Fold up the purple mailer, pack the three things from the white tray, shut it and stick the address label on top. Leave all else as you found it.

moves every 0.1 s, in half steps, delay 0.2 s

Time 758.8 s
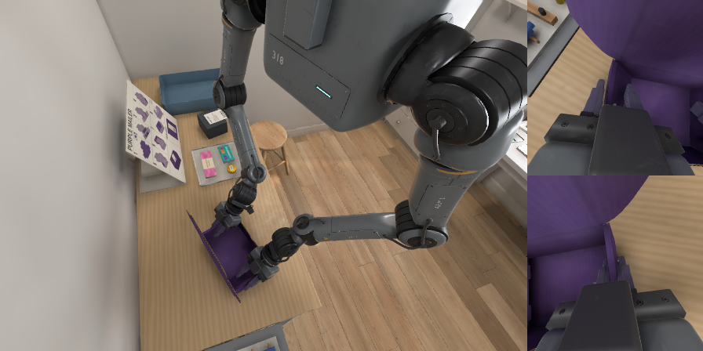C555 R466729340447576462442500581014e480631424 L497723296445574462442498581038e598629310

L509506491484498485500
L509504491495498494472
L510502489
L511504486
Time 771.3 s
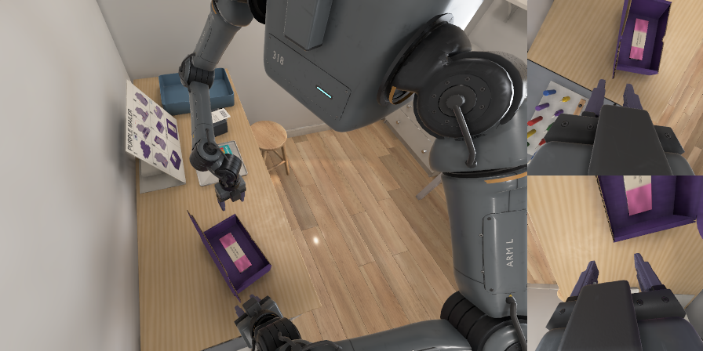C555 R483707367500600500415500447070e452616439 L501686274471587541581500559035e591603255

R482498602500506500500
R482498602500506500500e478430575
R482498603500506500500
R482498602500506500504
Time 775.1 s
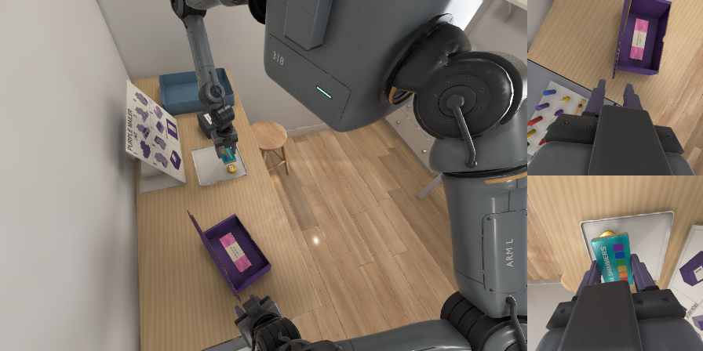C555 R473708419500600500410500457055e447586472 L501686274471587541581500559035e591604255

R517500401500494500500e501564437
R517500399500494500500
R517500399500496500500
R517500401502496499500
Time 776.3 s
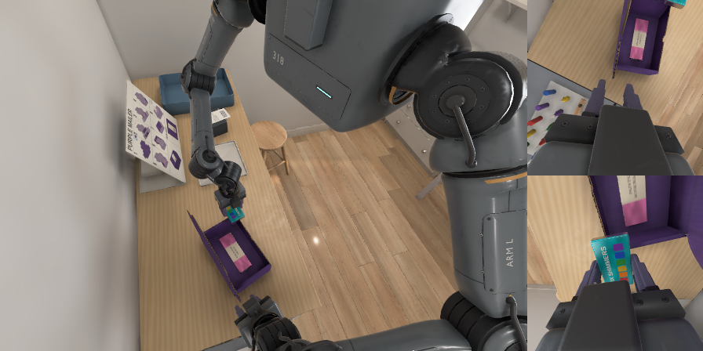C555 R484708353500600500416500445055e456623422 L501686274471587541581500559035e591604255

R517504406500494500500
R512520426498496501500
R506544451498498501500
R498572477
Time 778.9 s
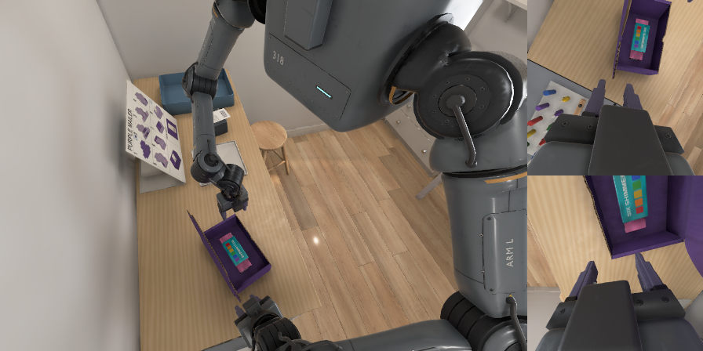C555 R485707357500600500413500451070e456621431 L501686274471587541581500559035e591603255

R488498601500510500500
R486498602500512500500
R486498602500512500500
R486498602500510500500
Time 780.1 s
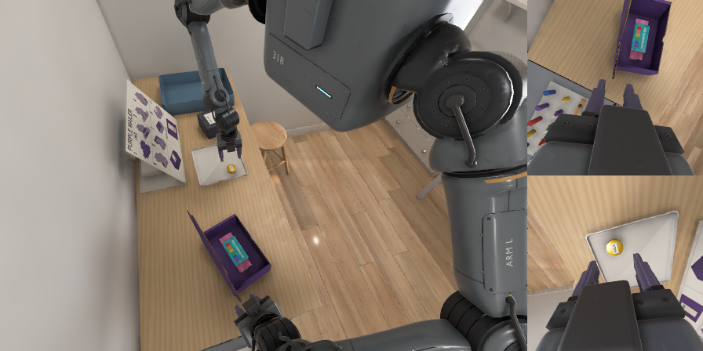C555 R477713420500600500404500472064e449590471 L501686274471587541581500559035e591604255

R501500502
hold
hold
R500500500
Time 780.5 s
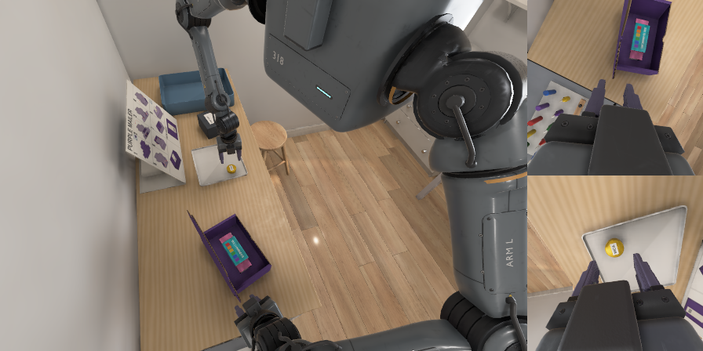C555 R477716420500600500404500472064e450591471 L501686274471587541581500559035e591604255

R501520497
R504558494
R506574490
R504560494
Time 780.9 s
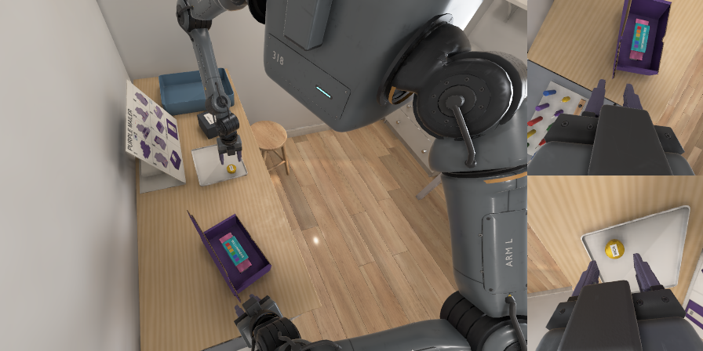C555 R477722420500600500404500472064e451596468 L501686274471587541581500559035e591604255

R500540500500500500472
R498524501
R500514500
hold
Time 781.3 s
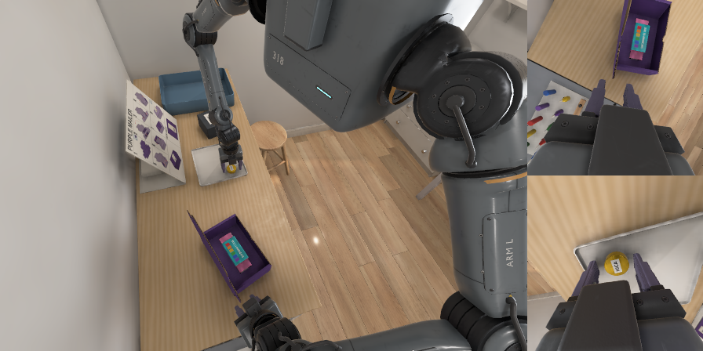C555 R478731419500600500404500472064e454602465 L501686274471587541581500559035e591603255

hold
hold
hold
hold
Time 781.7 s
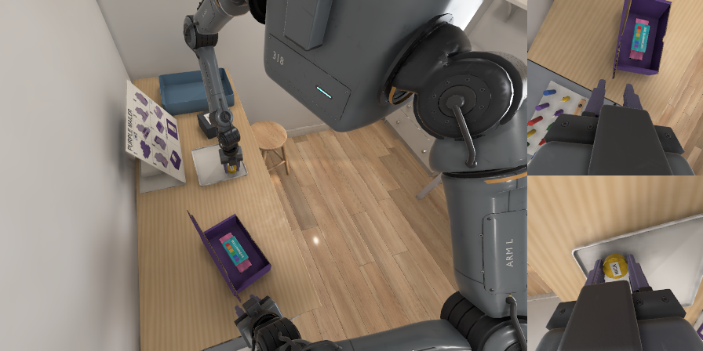C555 R478733419500600500404500472042e454603464 L501686274471587541581500559035e591604255

R500500500500500500491
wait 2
R500454500
R499410498
R498402486500498500500
R504414461500496500500
R510440431500494500500e483502484
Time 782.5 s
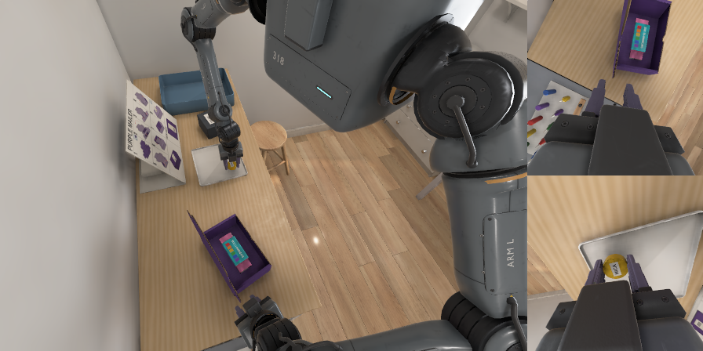C555 R478720418500600500404500472042e451594469 L501686274471587541581500559035e591604255

R512464408500490500500
R513484397500488500500
R512496395500490500500
R512500395502490499500
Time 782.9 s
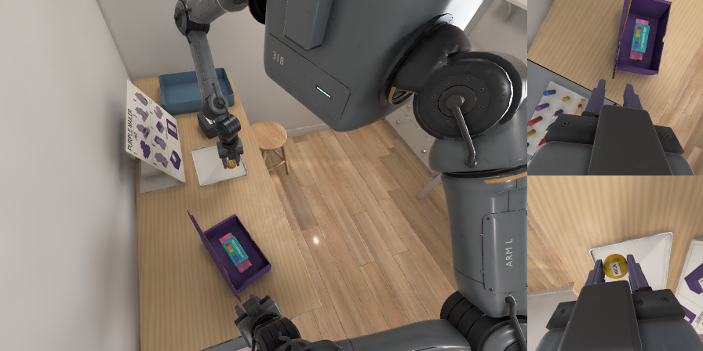C555 R480708402500600499406500466042e449599463 L501686274471587541581500559035e591604255

R512500395503488501500
R514500394501488502500
R514500394500490500500
R513498397500490500500e521546404
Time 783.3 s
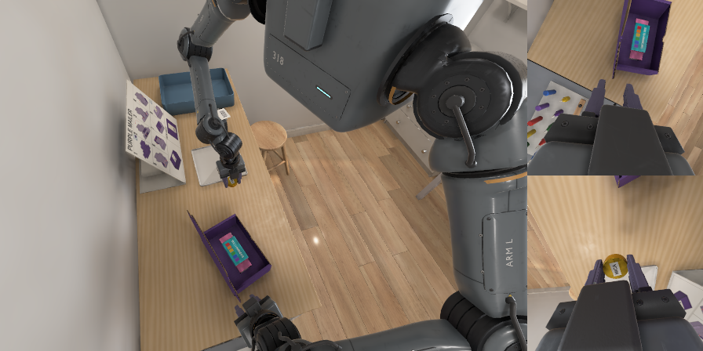C555 R482708382500600500409500459042e452611450 L501686274471587541581500559035e591604255

R512498395500488500500
R512500395500488500500
R513500397500490500500
R513500397500490500500
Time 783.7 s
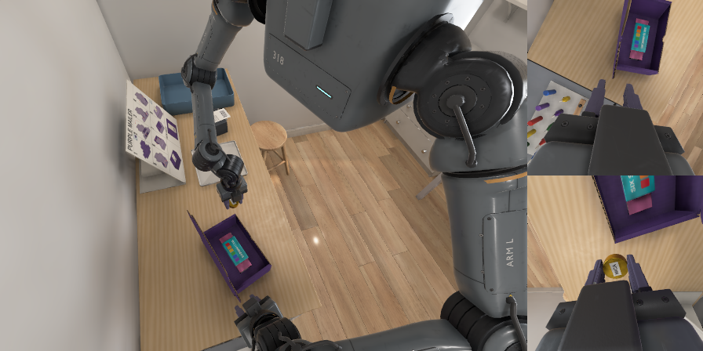C555 R486708356500600500413500451042e458623423 L501686274471587541581500559035e591603255

R513502397500488500500
R512508408500490500500
R509522425500492500500
R500554453
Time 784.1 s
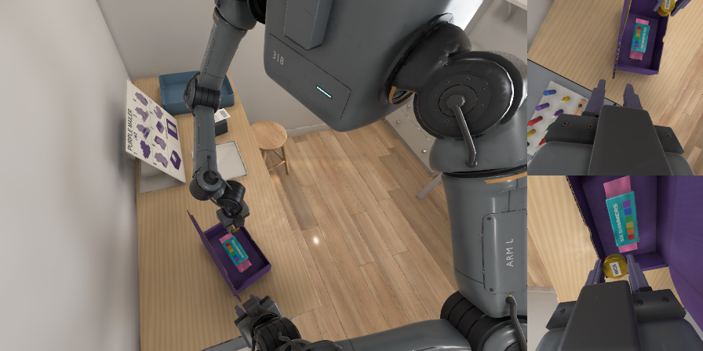C555 R488709333500600500417500444042e463625401 L501686274471587541581500559035e591603255

R494578478
R493568494
R497542499498500501516
R498522501498500501500
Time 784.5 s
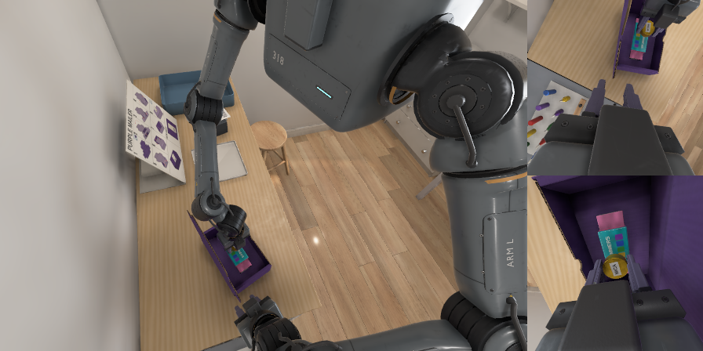C555 R488722324500600501419501441042e465624392 L501686274471587541581500559035e591603255

R501512502
hold
hold
hold
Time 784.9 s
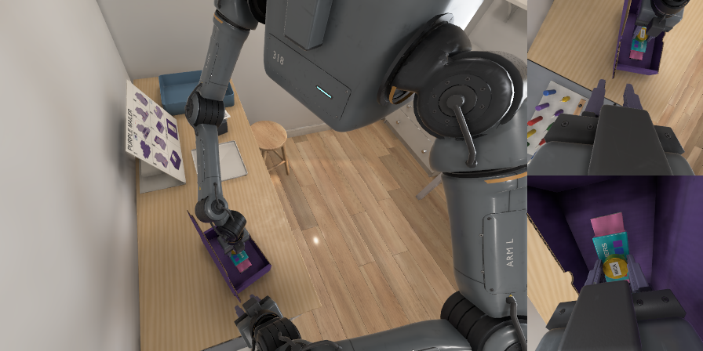C555 R488726324500600500419500441045e466624391 L501686274471587541581500559035e591603255

hold
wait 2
R503460507
R506420517499500498497e480502538
R495410527496500497500
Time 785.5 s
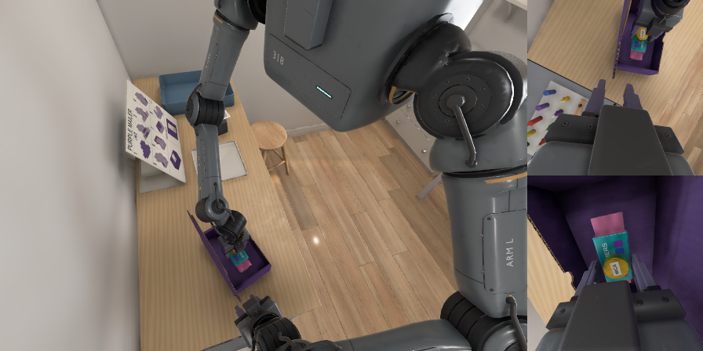C555 R488725324500600500419500441058e465624393 L501686274471587541581500559035e591603255

R485416534494500496500
R471426542489500492495
R459436550485500487491
R452442553482500486500
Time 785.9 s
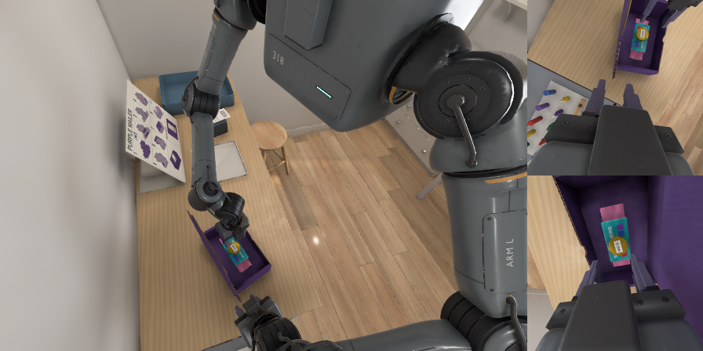C555 R487706330503600495419499441051e459624407 L501686274471587541581500559035e591603255

R452442553482500486495
R454442553482500486500
R452442553482500484495
R447446552482500484500
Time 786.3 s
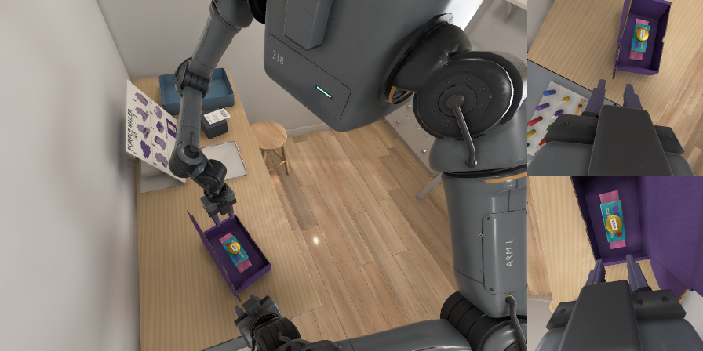C555 R477693341512598482419500441041e450617429 L501686274471587541581500559035e591603255

R441452543480500485500
R432474521481498487500
R425498500483500488500
R420516480486500489500
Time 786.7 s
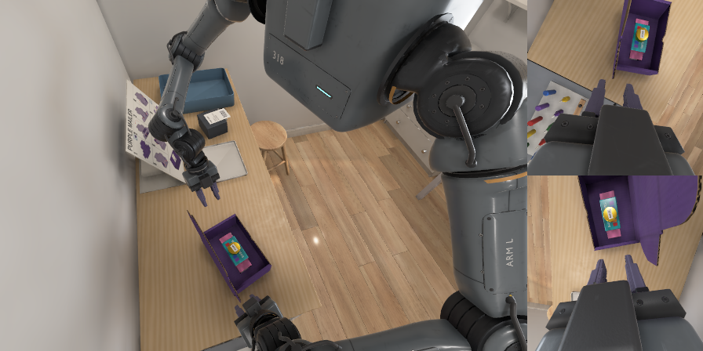C555 R465682352523592469419500441036e444606448 L501686274471587541581500559035e591603255

R424526474489500492497
R453518480493500494497
R484506494497500499497
R500502500
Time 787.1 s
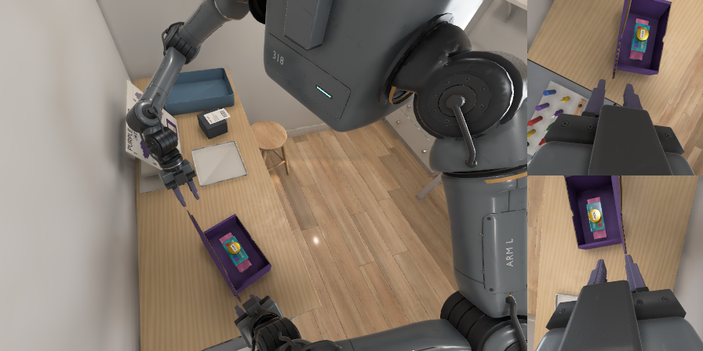C555 R448685348529587460419500441036e442605445 L501686274471587541581500559035e591603255

hold
hold
hold
R507520492500500500493 L494520510500500500491
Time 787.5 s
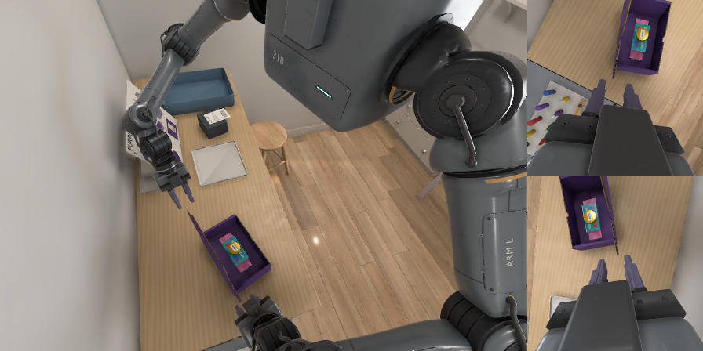C555 R448686347529587460419500441033e442606445 L501686274471587541581500559035e591603255

R512540483500500500485 L487540519500500500483
R516546482 L484546523
R513542481500500500482 L485542520500500500465
R509528487 L491528513
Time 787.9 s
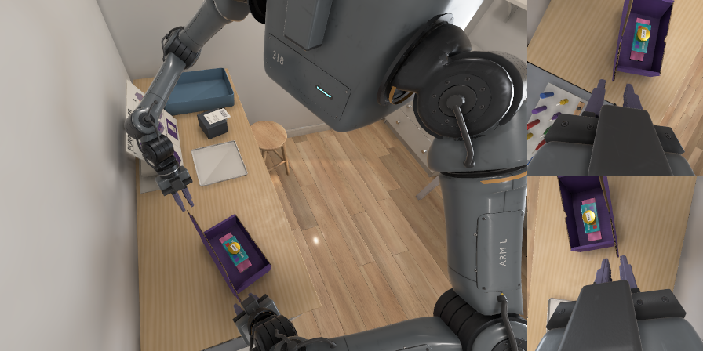C555 R450691345530587460419500441018e444609441 L500691276471587541581500559035e588607257

R506512493 L496512506
L501506502
R508512503500504500500 L502506504500496500500
R513512505500516500500 L508506507500484500500
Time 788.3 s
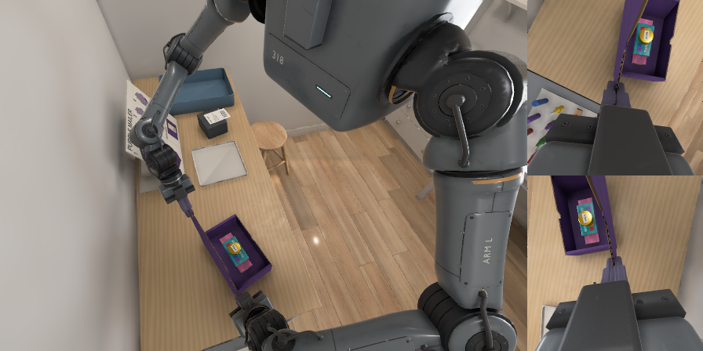C555 R450695342530586459419500441002e445610439 L497696278471586541581500558006e586609259

R519512508502530499500 L515506513499470498500
R522512509502536499500 L517506516499464498500
R524512509502538499500 L515506517500464500500
R523512507502538499500 L513506518500464500500
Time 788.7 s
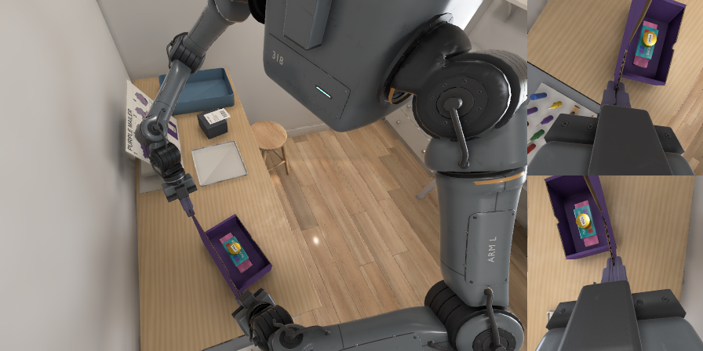C555 R452695343525586456413500451002e447611443 L498696279466586537574500568006e591609260

R524512504502536499500 L513506518500464500500
R523512502502536499500 L512506521502462499500
R522512501502538499500 L509506520502462499500
R522512501504538498500 L508506521500464500500
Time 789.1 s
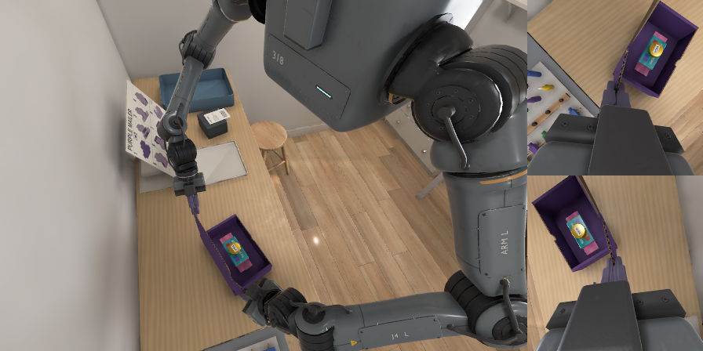C555 R455695345511586450403499477002e455612452 L501696282457586526553501585006e602609265

R523510498504536498500 L508506521500464500500
R523510498502536499500 L506506522500464500500
R523510498501536497500 L506506522498464501500
R522510496501536497500 L506504522498464501500
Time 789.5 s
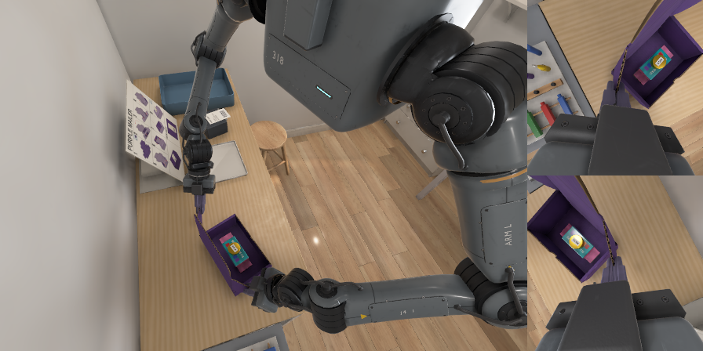C555 R460695345494585448400498508002e466615457 L503696286450586512523500597006e610611274

R522510494501536497500 L504504522498464501500
R522510494501536497500 L503506521499464503500
R519510493500536500500 L503506521499464503500
R518512491500536500500e537526471 L500506520499464503500
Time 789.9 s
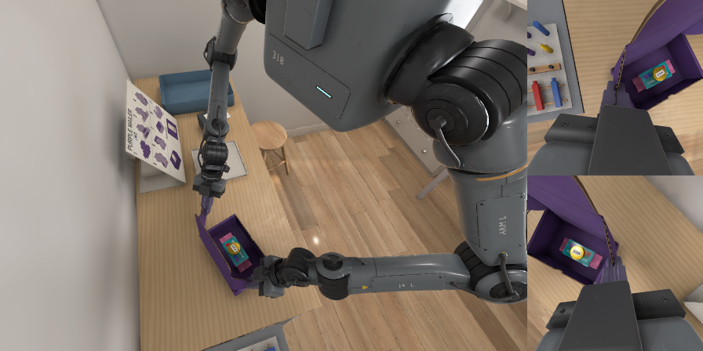C555 R463696345481585450405498532002e473618457 L503696290448585498499502600006e614613281

R518510491499536498500 L499506521500462504500
R518510491497536499500 L499506521500462504500
R518510491497536499500 L500506520498464505500
R515510491497536499500 L498506519498464505500
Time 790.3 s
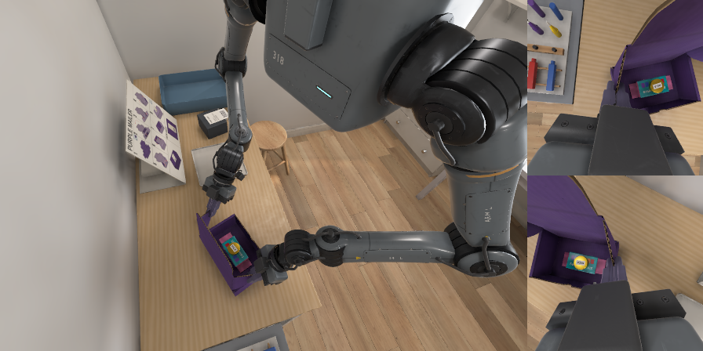C555 R468696343465583456420498560002e484624450 L503697294448583481468501595006e615618297

R513510490496536500500 L496506520498466505500
R511512495493526503500 L499508516495474509500
R511514499493516508500 L503510512493484512500
R510514502493512508500 L505512511493488514500
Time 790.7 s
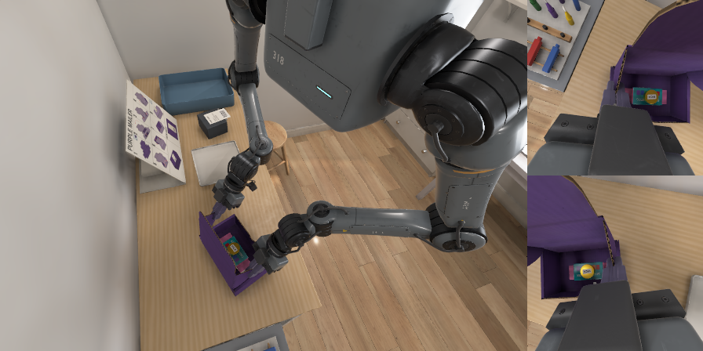C555 R471697341452579463438500579002e495629441 L503698298451580467445500583006e611623309

R510516502491512509500 L505512511493488514500
R512522506488508517500 L508518512487492519500
R514526511482504524500 L513524514482498526500e500502513
R515528513482500526500 L517526512480500527500
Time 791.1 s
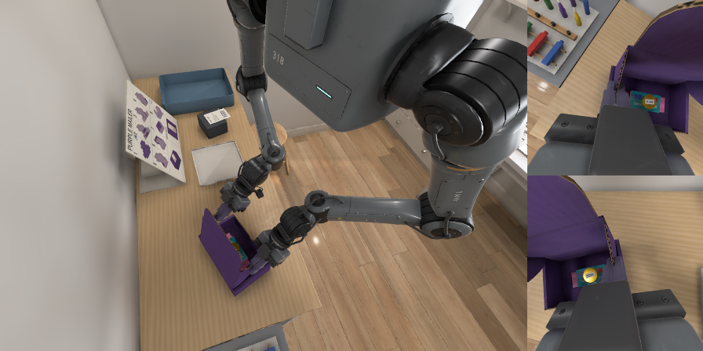C555 R474699341443573461445501583002e499629439 L504700300446573458438499578006e611623314

R514528511482500526500 L516526510480500527500
R511530510482502528500 L514528511479500530500
R511528508481502529500 L511528510479500530500
R507526506482502528500 L511528508480500527500
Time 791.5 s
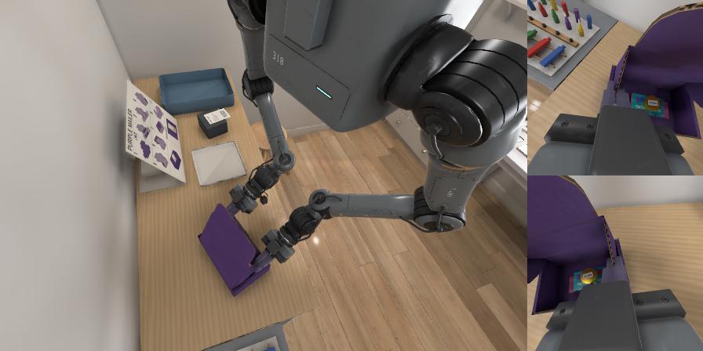C555 R477706344429550451445503583002e507630434 L507706302432551447437497578006e608625320

R506524504485500525500 L507526506482500524500
R505514502493500514500 L504516505489500514500
R504506503 L502506504497500504510
R501502502500502500500 L501502502500500500506
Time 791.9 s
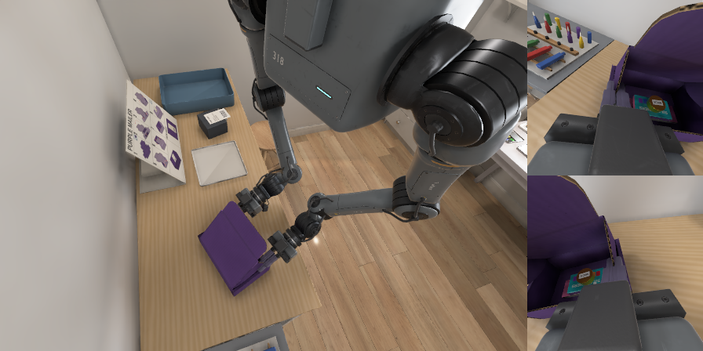C555 R479711345421528445444504583002e516631419 L509711304424528442438496579006e598628328

hold
hold
hold
hold
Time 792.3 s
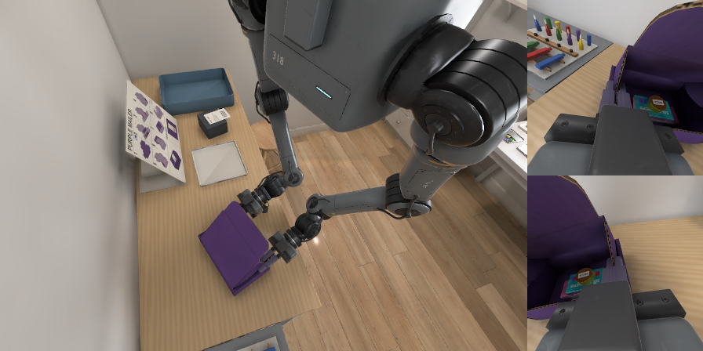C555 R479711345421528446444504583002e516631419 L509711304424528441438496579016e598628328

hold
hold
L500500500
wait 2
L529486519498504496503
L557472533497508493500
